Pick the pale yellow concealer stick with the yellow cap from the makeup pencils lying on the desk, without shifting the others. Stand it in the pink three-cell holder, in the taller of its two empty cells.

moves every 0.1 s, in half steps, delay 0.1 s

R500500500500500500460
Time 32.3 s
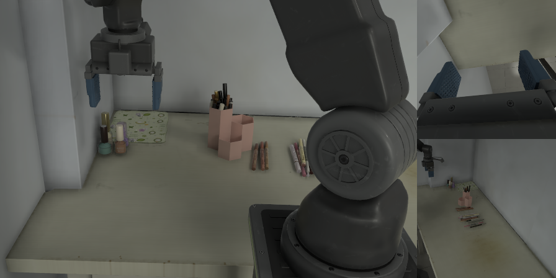C527 R469575427500600500600500502094

R507502503500500500460
R517504507499500498460
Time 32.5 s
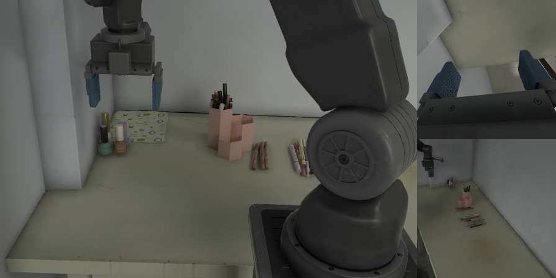C527 R470575427500600500600500502094

R538506515500502497500
R562512524501504494460
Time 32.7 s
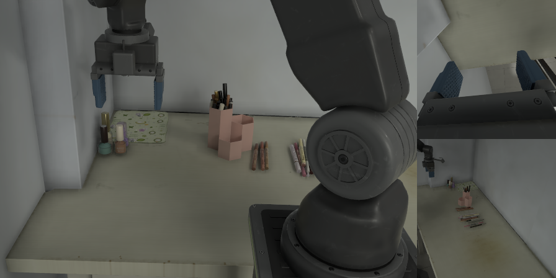C527 R473576428501600500600499501078

R582516532501504492460
R594520538500504490460
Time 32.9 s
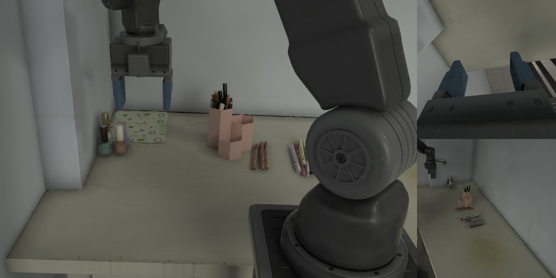C527 R481578432503600500600497500060

R598522540500504490464
R601524541501504492500
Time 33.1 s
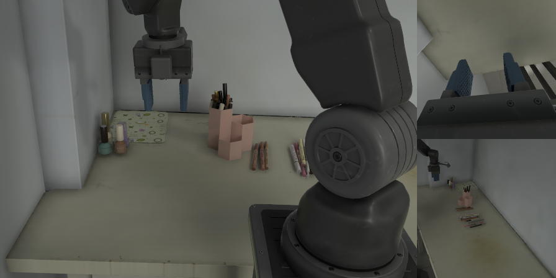C527 R491580436507600500600493498042

R601524541501506492500
R601524541501506492500
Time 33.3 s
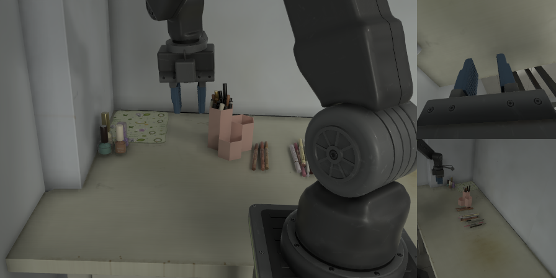C527 R502582440509600500599491496024

R600528539500504490500
R600530539500504490500
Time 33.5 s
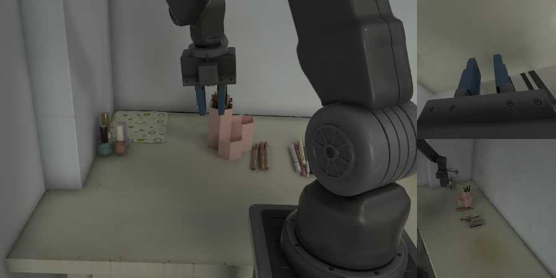C527 R512585445512599500599488495024

R600532539501504492500
R597534539501504492500
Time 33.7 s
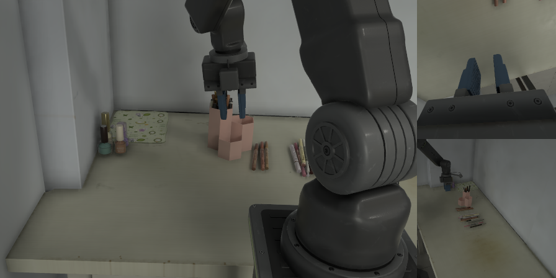C527 R522588449515599500599485493024

R596536537501504492500
R596540537503504493500
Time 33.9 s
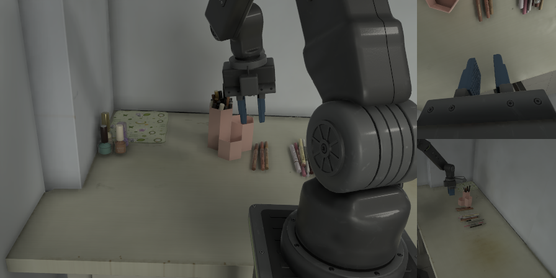C527 R532592453518598500598482492024

R593548537501502494500
R589554535501502494500
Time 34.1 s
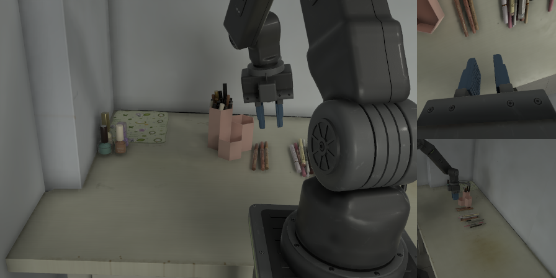C527 R542597457520598500598480491024

R577560528
R562564522
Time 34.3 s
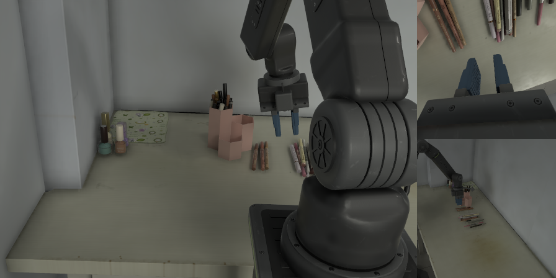C527 R550603460521598500597479490024

R542556514
R525540507
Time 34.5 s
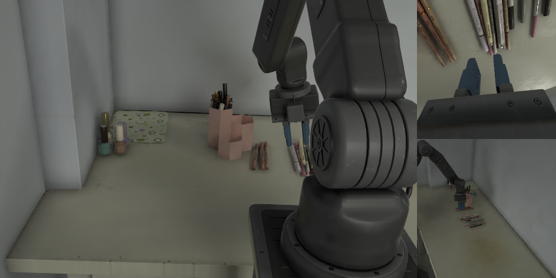C527 R555609462521598500597479490024

R511522502
hold
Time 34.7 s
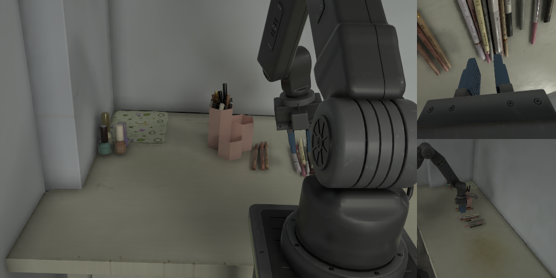C527 R557612462521598501597479490024

R498502501
hold
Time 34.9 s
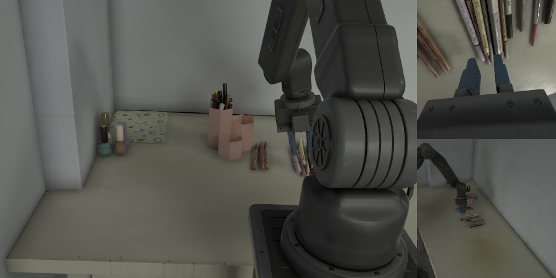C527 R557612462521598501597479490024

hold
R502504499499500498487
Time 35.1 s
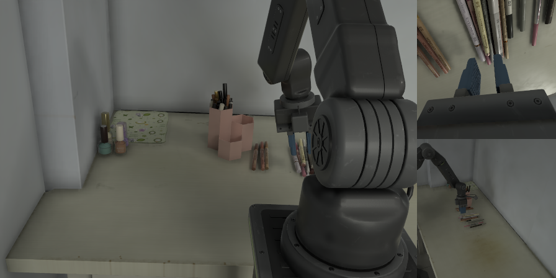C527 R557612462521598501597479490024

R502508496
R503516493
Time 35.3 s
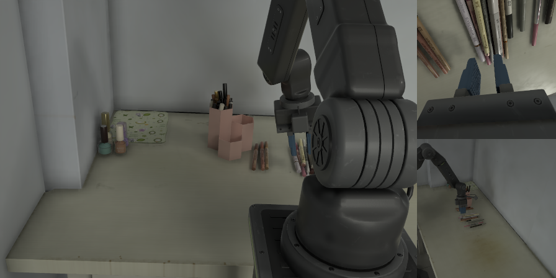C527 R557613462522598500597478490022

R504520492
R505522494498500501500
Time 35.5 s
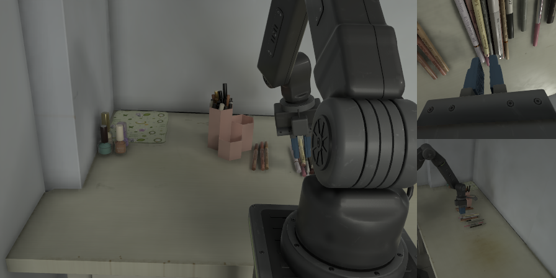C527 R557615461522598500597478490011

R505522497
R503518498
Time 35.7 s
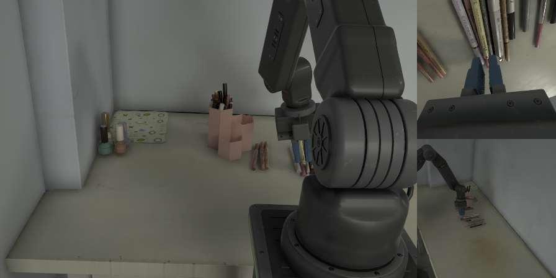C527 R558617461522598500597478490011

R504514499
R504512499
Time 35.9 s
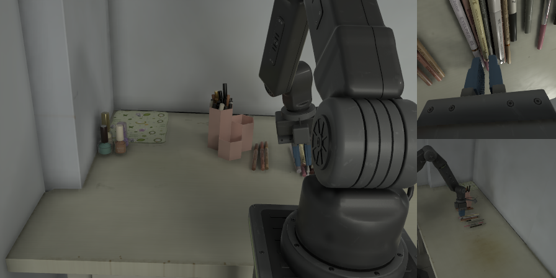C527 R558619460522598500597478490011

R503510500
R500508500
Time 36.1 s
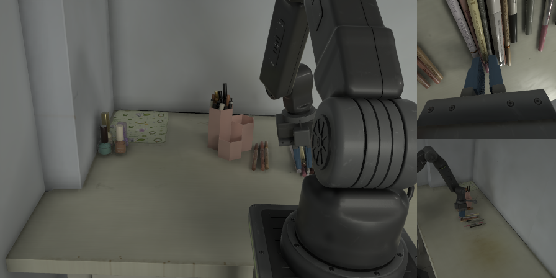C527 R558620460522598500597478490011

R500506500
hold
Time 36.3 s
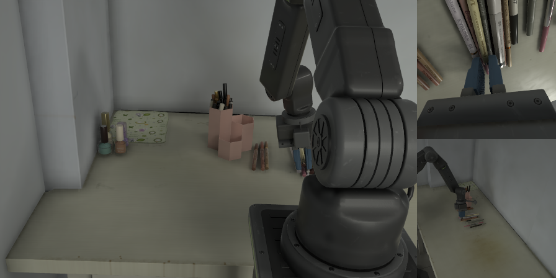C527 R558621460522598500597478490011

hold
hold
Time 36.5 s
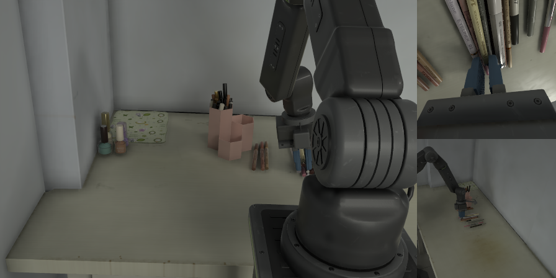C527 R558621460522598500597478490011

hold
R500500500500500500497
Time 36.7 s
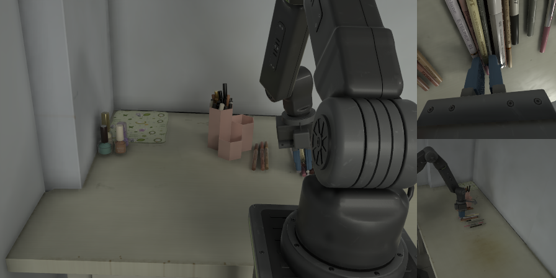C527 R558621460522598500597478490011

hold
hold
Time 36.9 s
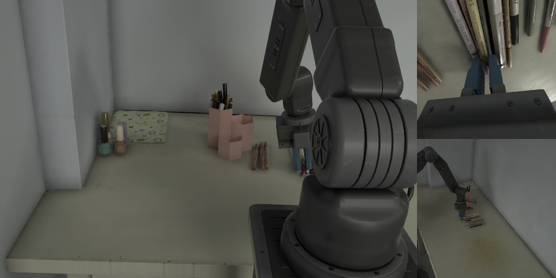C527 R558621460522598500597478490011

hold
hold
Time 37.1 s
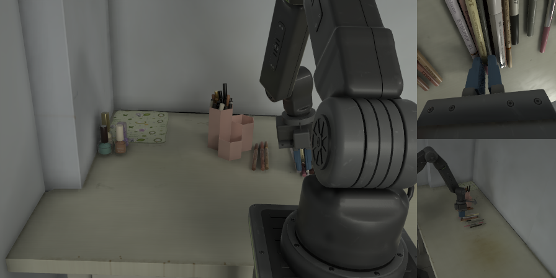C527 R558621460522598500597478490009

hold
R500498500
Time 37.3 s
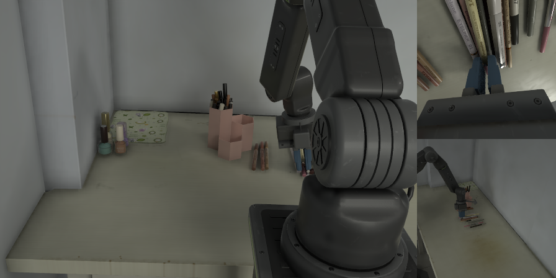C527 R558621460522598500597478490009

R498492501
R497484500
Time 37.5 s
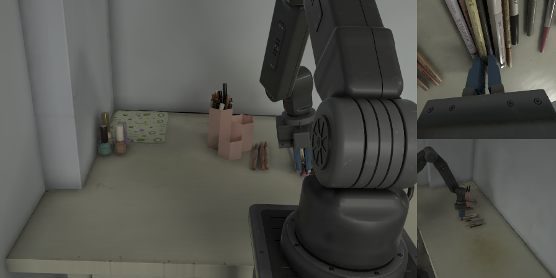C527 R558620460522598500597478490009

R496474501
R494474502
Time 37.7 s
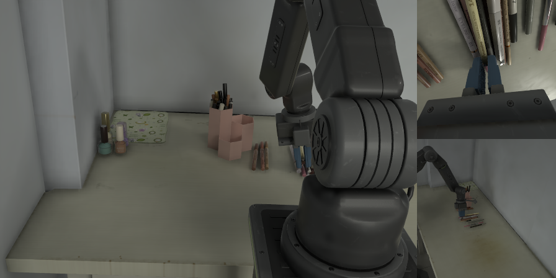C527 R558618460522598500597478490009

R494480499
R497488500
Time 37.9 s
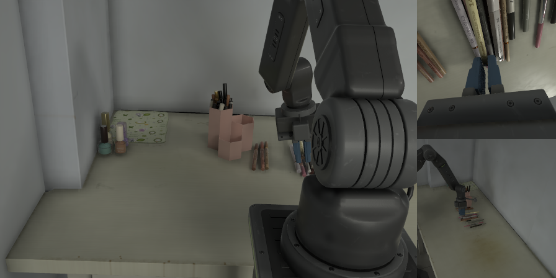C527 R557616460522598500597478490009

hold
hold
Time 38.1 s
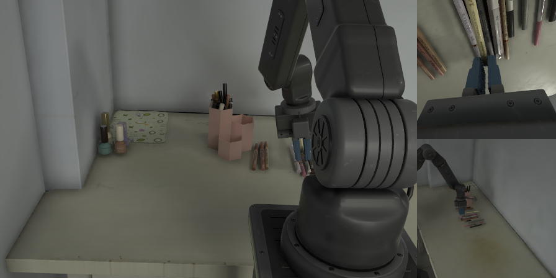C527 R557615460522598500597478490009

R500500500
hold
R499498498
R494492499497504502500
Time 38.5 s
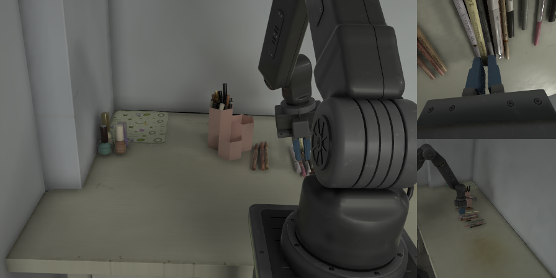C527 R557615460522598500597478490009

R487484502493510507500
R474466504490518517500
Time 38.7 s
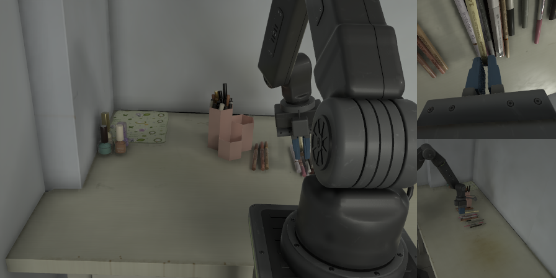C527 R556613460519598497597480487009

R459450505486526525500
R444436511479534532500
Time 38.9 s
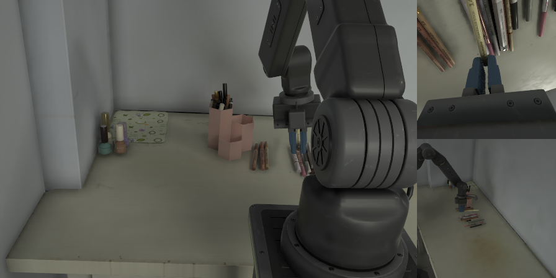C527 R552608461511599491597488480009

R434428515475540540500
R430422519474544543500
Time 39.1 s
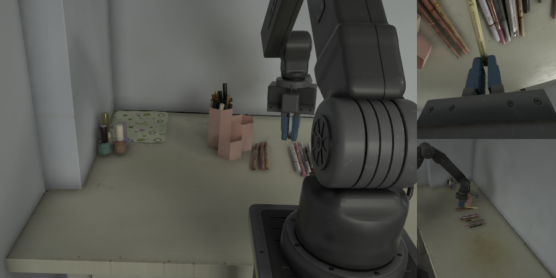C527 R545601462496598482594498467009

R432424522473544541500
R437428525473544541500
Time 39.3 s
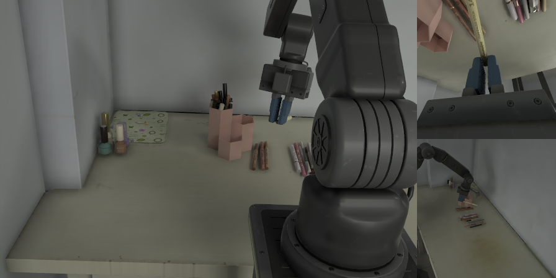C527 R538593464478594475588508452009

R439432529472544543500
R445436532472546543500
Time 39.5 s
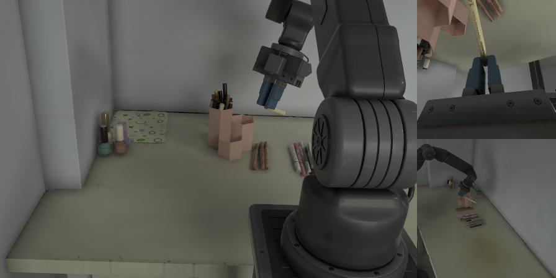C527 R532586467460587471577515438009

R451442535473546541500
R458448538474544543500
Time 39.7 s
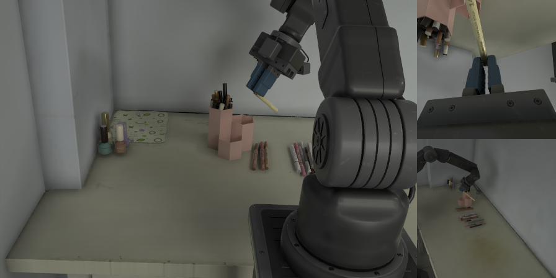C527 R526579471443577470564518425009

R465456537474544543500
R471462538473544541500
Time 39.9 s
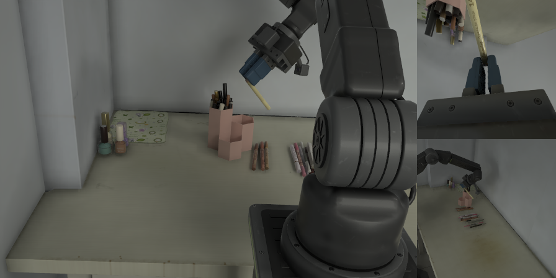C527 R522575474428564474548519415009

R479468540473544541500
R488478538474544543500
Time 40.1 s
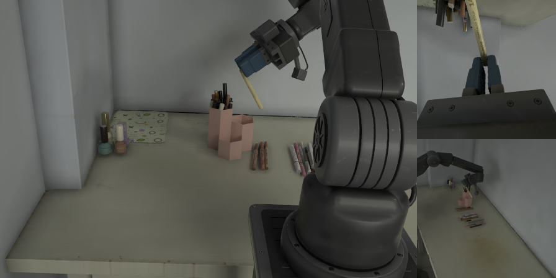C527 R520571478416551480532516407009

R497486537475544540500
R502492533478538535500
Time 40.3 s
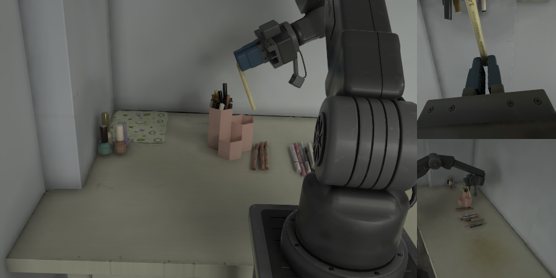C527 R519570482407537490515510402009

R507498527482532530500
R508502519486524522500
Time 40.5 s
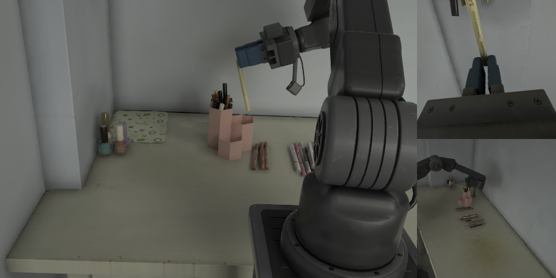C527 R520569485403526499502504400009

R507502513492514513500
R503502505496506505500
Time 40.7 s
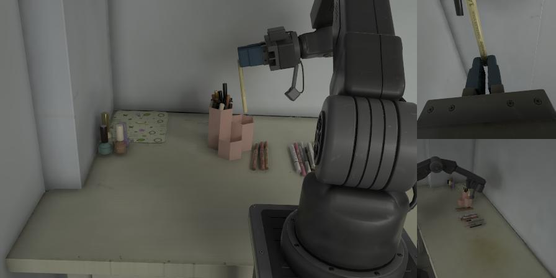C527 R521569487402521504496501400009

hold
hold
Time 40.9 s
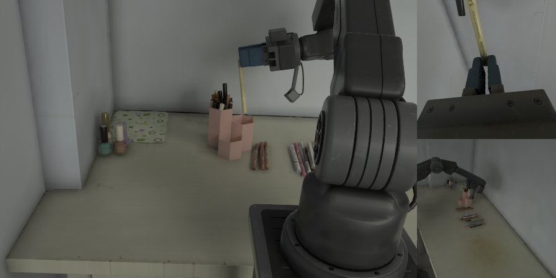C527 R521570487402520505495500400009

hold
R500508500
R503518500
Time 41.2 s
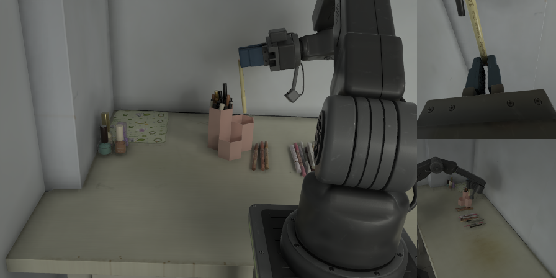C527 R521570487402520505495500400009

R504534499
R507548500
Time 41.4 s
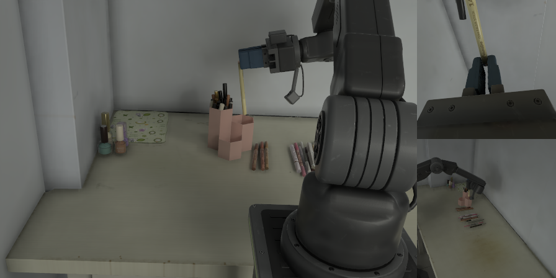C527 R521572487402520504496500400009

R506562498
R504566499
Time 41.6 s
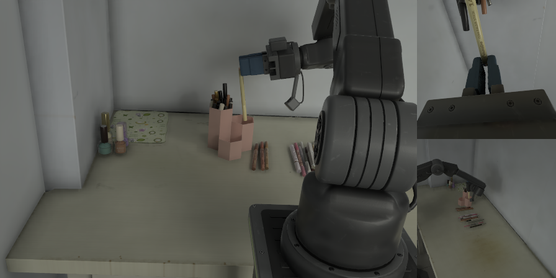C527 R522578487402520504496500400009

R502558499
R500546500
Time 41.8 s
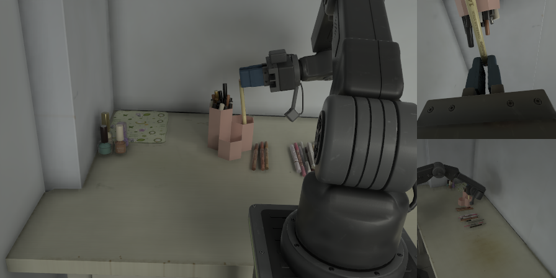C527 R522584487402520504496500400009

R500532500
R500520500
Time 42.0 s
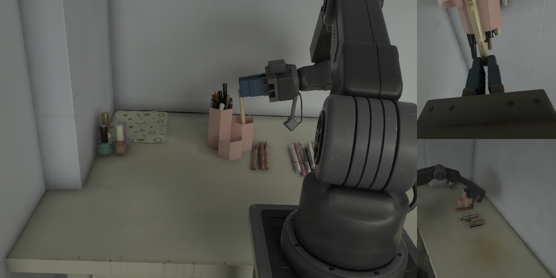C527 R522589487402520504496500400009

R500508500
hold
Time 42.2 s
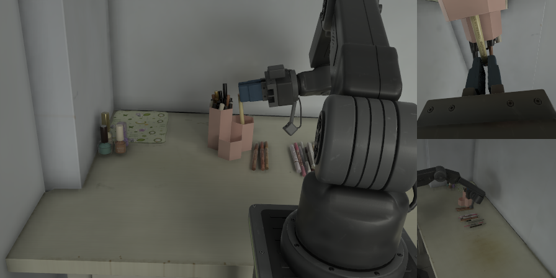C527 R522590487402520504496500400009

hold
R500500500500500500513
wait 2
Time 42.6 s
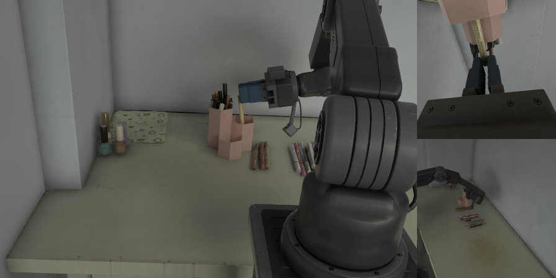C527 R522590487402520504496500400009

hold
hold
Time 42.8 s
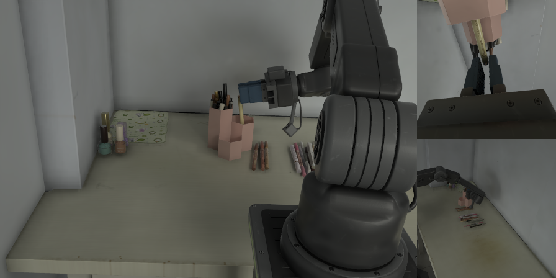C527 R522590487402520504496500400021

hold
hold
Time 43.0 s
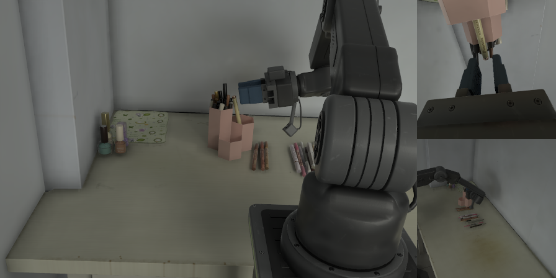C527 R522590487402520504496500400022

R508500501
R520498500
R539492496
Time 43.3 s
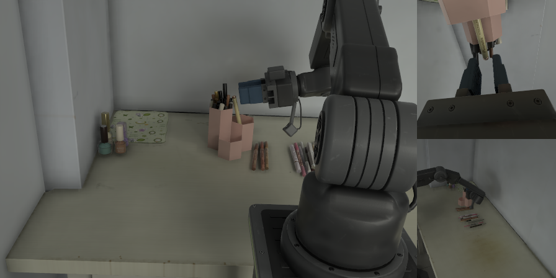C527 R523590487402520504496500400022

R554482496
R565466498
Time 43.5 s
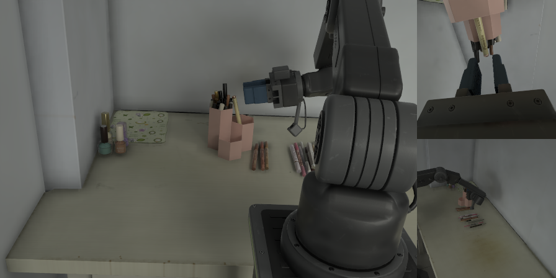C527 R528589486402520504496500400022

R565454495
R556448496
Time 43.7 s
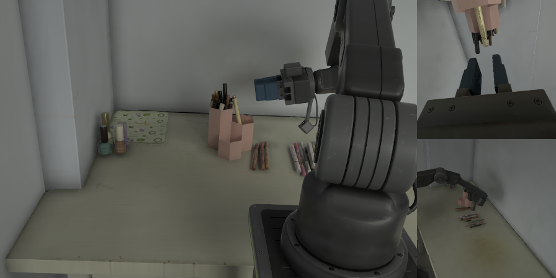C527 R535586486402520504495500400022

R545450497
R529462499
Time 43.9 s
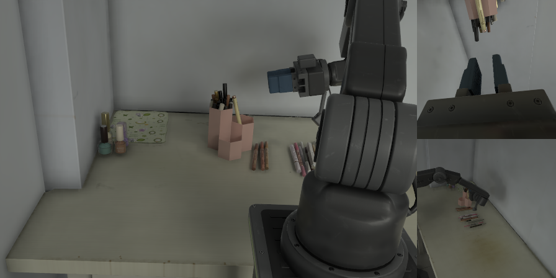C527 R540580486402520504495500400022

R516474498
R506488498
